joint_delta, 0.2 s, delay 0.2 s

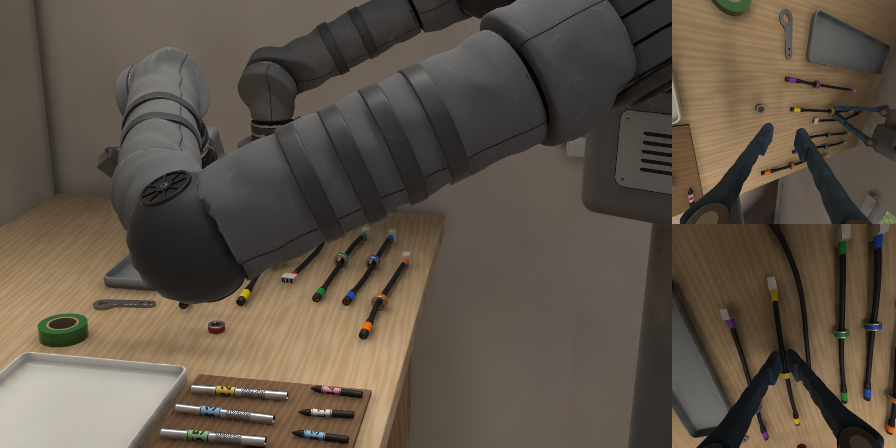R joints 91 4 -127 50 -86 75 89, 659 -71 818, 0 -1 -100, -94 -34 0, 6. L joints 54 45 -55 101 105 -88 91, 565 152 899, 16 -47 -87, 30 -82 49, 34. Camera -199 946 1295, 56 -76 -32, -81 -59 -1

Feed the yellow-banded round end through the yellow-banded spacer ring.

R484430467481376543587501 L588396368399486330629500
